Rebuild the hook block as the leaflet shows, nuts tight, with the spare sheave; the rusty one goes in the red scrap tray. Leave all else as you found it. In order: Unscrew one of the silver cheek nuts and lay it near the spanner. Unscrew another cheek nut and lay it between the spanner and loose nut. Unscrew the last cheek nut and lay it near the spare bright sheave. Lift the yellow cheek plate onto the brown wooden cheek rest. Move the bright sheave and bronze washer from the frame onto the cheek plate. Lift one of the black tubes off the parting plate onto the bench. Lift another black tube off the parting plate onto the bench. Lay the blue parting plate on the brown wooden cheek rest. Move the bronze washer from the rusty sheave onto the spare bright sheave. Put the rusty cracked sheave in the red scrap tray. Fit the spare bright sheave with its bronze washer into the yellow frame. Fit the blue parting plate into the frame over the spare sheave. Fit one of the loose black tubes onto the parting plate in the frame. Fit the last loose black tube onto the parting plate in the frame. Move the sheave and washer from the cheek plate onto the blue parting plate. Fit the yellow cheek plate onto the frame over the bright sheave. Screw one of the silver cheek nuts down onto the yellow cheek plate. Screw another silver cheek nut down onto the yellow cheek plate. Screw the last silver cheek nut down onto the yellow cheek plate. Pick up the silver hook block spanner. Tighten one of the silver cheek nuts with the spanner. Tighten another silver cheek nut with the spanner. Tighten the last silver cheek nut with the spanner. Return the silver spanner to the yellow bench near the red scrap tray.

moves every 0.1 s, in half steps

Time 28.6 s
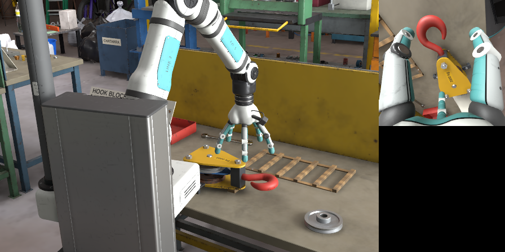C521 R537668637500600500408500539158t500410647i585472647m553573647r447573647l415472647e489538576

R499498497
R490490494
R473476491
R449456484
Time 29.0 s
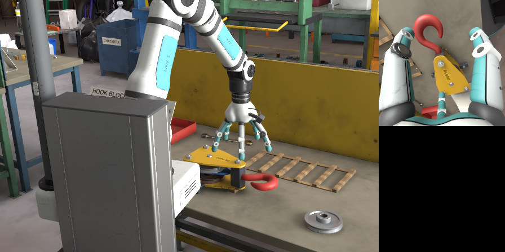C521 R533664636500600500408500539158t500410647i585472647m553573647r447573647l415472647e486537574

R427436477
R413424471
R402416469
R397412469
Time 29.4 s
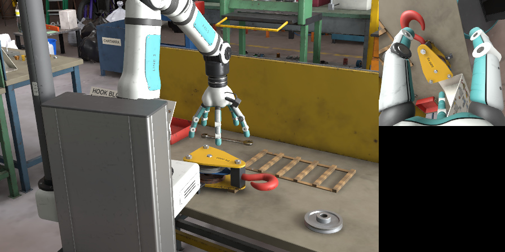C521 R513648630501600500408501539158t500410647i585472647m553573647r447573647l415472647e472531558

R398412467
R405418468
R414426472
R433440479
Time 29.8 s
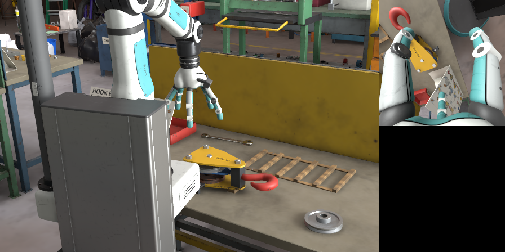C521 R494631624501600500408501539158t500410647i586472647m553573647r447573647l415472647e461530537

R455458485
R475476492
hold
hold
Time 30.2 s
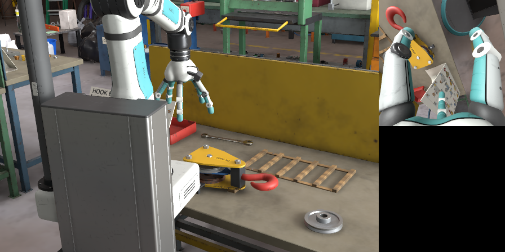C521 R489627622500600500408500539158t500410647i586472647m553573647r447573647l415472647e460531531

hold
hold
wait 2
R504498498
hold
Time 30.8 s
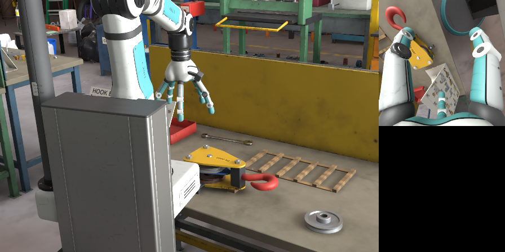C521 R489627622500600500408500539158t500410647i586472647m553573647r447573647l415472647e460531531

hold
hold
B501503499
B504510496
B508520492
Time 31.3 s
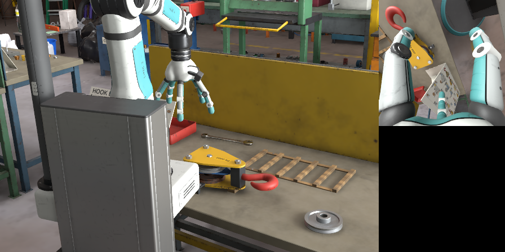C521 R489627623500600500408500539158t500410647i586472647m553573647r447573647l415472647e458531532

B512530488
B516539484
B519547481
R498500503 B522553478
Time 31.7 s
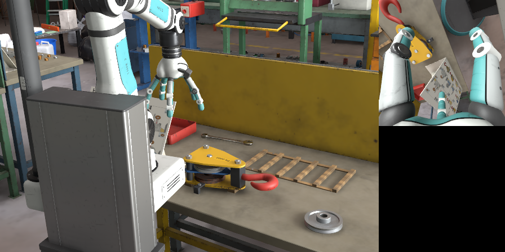C521 R481627634500600500410500543158t500410647i586472647m553573647r447573647l415472647e446531544

B524558476
B525561475
B526563474
B526562474
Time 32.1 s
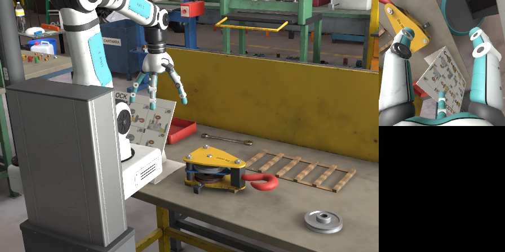C521 R468627652500600500413500550158t500410647i586472647m553573647r447573647l415472647e428531565

B526561475
B524557476
B521552478
B518546481
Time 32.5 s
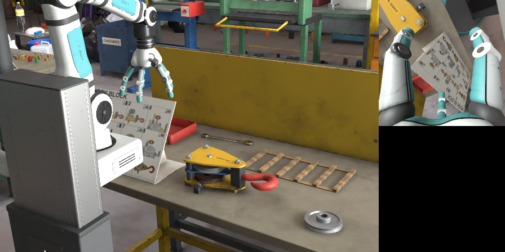C521 R458627671500600500417500556158t500410647i586472647m553573647r447573647l415472647e412531587

B516539485
B512529488
B508519492
B504510496
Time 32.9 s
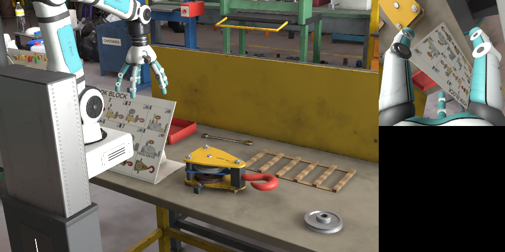C521 R453627682500600500419500559158t500410647i586472647m553573647r447573647l415472647e404531599

hold
hold
hold
hold
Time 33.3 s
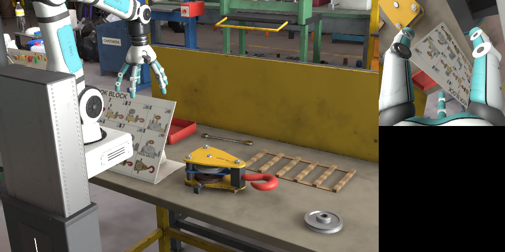C521 R453627681500600500419500559158t500410647i586472647m553573647r447573647l415472647e403531600

R509488496500510500500t500501500i499500500l501500500
R522478490500522500500t500504500i496501500m498497500r502497500l504501500
R540482480500538500500t500507500i493502500m496494500r504494500l507502500
R558492474500554500500t500510500i491503500m494492500r506492500l509503500
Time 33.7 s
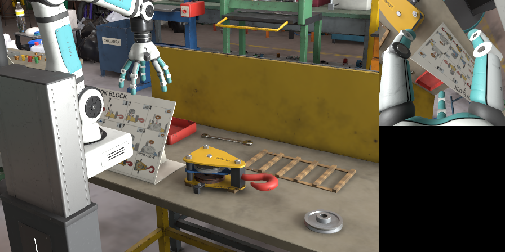C521 R457624680500600500430500571156t500414647i581473647m551570647r449570647l419473647e402531600

R570506469500568500500t500510500i490503500m494491500r506491500l510503500
R575514468500576500500t500508500i490503500m494491500r506491500l510504500
R576520466500578500500t500506500i490504500m494491500r506491500l510504500
R576526466498576499500t500505500i490504500m493491500r507491500l510504500
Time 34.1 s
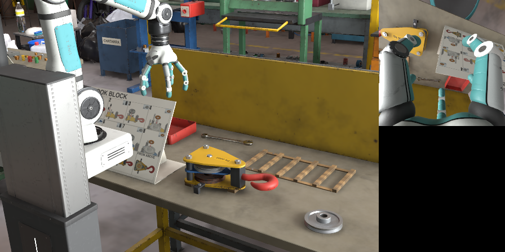C521 R473626673499600500477499597131t500426647i569477647m543559647r457559647l431478647e404530606

R576530466499576497500t500506500i490504500m493491500r507491500l510503500
R576532466499576497500t500507500i490503500m493491500r507491500l510503500
R574536465499574497500t500508500i489503500m493491500r507491500l511503500
R572540466498572499500t500508500i489503500m493491500r507491500l511503500
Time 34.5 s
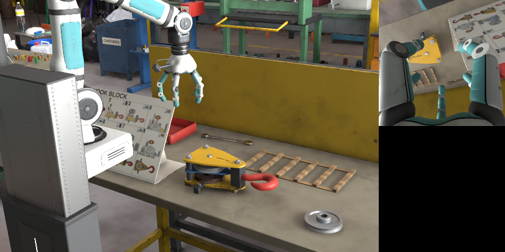C521 R489634666500600500533500594107t500434647i557482647m535548647r465548647l443482647e412530614

R571544468500572500500t500508500i489503500m493491500r507491500l511503500
R571550468501572498500t500509500i489504500m493491500r507491500l511504500
R570556469499570497500t500509500i489504500m493490500r507490500l511504500
R564562471498566499500t500509500i489504500m493490500r507490500l511504500
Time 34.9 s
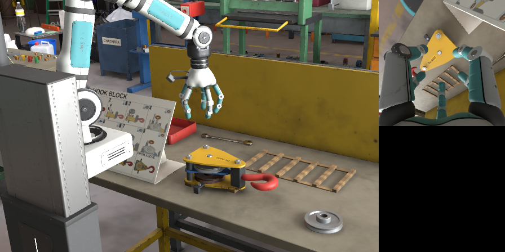C521 R504645659499600500577500564083t500444647i544486647m527538647r473538647l456486647e425531620

R552566475498554499500t500510500i489504500m493490500r507490500l511504500
R539564481501540498500t500510500i488504500m493490500r507490500l512504500
R523554488501524498500t500511500i488504500m493490500r507490500l512504500
R509538493499512497500t500511499i488504499m493490499r507490499l512504499
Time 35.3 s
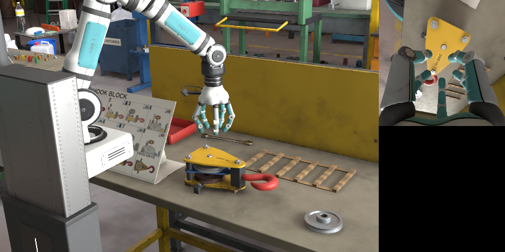C521 R513658655499600500593501537056t500457647i531490647m519526647r481526647l469490647e438535625

R502520497t500511499i494502499m496495499r504495499l506502499
Rt500511500i495501500m497496500r503496500l505502500
Rt500511500i497501500m499498500r501498500l503501500
Rt500503499i496501498m497496498r503496498l504501498
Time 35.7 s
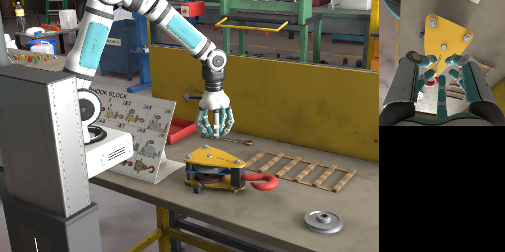C521 R514661655500600500594500535037t500470647i524492647m514520647r486520647l476493647e440535625

Rt500511495i482506491m489485491r511485491l518506491
Rt500502500i499500500m500500501r500500501l501500500
Ri503499502m503503502r497503502l497499502
Rt500499503
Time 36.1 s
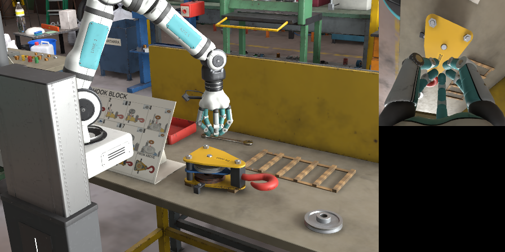C521 R514661655500600500594500535026t500475646i518494645m511515645r489515645l482494645e440535625

Rt500505498i494502497m496494496r504494496l506502497
Rt500502501i502499501m501502501r499502501l498499501
R497498498m501502501r499502501
Rt500498501
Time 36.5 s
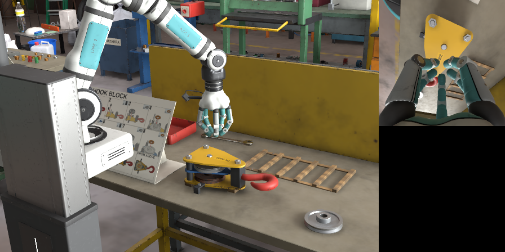C521 R514661655500600500594500535027t500477647i520494646m512517646r488517646l480494646e440535625

hold
hold
hold
hold
R503500495502518501500
